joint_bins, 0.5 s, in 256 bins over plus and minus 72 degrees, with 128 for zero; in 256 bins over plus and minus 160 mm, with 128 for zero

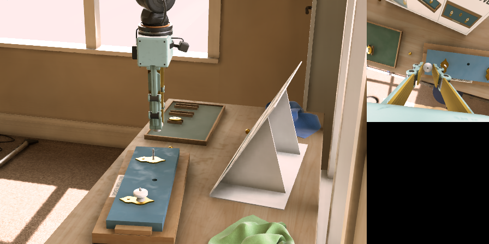R joints -23 35 119 2 25 33, 639 269 145, 1 2 -100, -20 -98 -2, 32. Torso joints 155. Base. Camera 558 -1182 705, 10 92 -37, 99 -10 1

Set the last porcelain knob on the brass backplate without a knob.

137 127 137 128 120 119 0 128 128 128 128
